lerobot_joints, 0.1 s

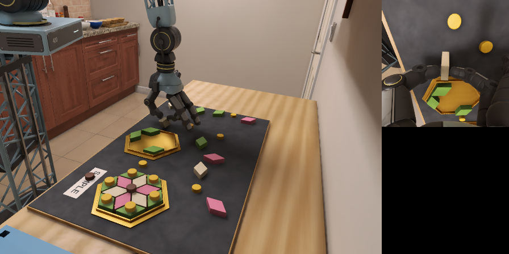R joints 15 44 0 124 -1 12 14, 557 -137 45, 0 0 -100, 88 -48 0, 17, tips 0 -22 158, 30 115 164, 0 19 160, -30 115 165. Torso joints 671. Camera 610 -1038 478, 4 89 -46, 100 -2 5
{"j1.pos": 15.0, "j2.pos": 43.6, "j3.pos": -0.3, "j4.pos": 124.1, "j5.pos": -0.5, "j6.pos": 12.3, "j7.pos": 13.8, "grip.pos": 11, "thumb_x.pos": 0.0, "thumb_y.pos": -22.0, "thumb_z.pos": 157.7, "index_x.pos": 30.3, "index_y.pos": 114.6, "index_z.pos": 164.5, "middle_x.pos": 0.0, "middle_y.pos": 18.5, "middle_z.pos": 159.9, "ring_x.pos": -30.3, "ring_y.pos": 114.7, "ring_z.pos": 164.7, "t1.pos": 671.1}

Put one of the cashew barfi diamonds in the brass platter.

{"j1.pos": 14.7, "j2.pos": 43.3, "j3.pos": -0.3, "j4.pos": 125.3, "j5.pos": -0.4, "j6.pos": 11.5, "j7.pos": 14.0, "grip.pos": 17, "thumb_x.pos": 0.0, "thumb_y.pos": -25.3, "thumb_z.pos": 157.7, "index_x.pos": 30.3, "index_y.pos": 120.9, "index_z.pos": 159.3, "middle_x.pos": 0.0, "middle_y.pos": 22.7, "middle_z.pos": 160.0, "ring_x.pos": -30.3, "ring_y.pos": 123.3, "ring_z.pos": 158.7, "t1.pos": 671.1}
